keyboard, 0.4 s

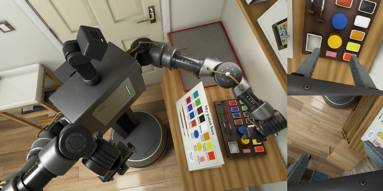R -183 688 63, 0 100 0, 67 0 74, 110. L 385 1030 214, 0 100 0, 100 0 8, 60. Base. Camera 1178, -14 90 42, 99 16 0

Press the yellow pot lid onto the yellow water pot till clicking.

-
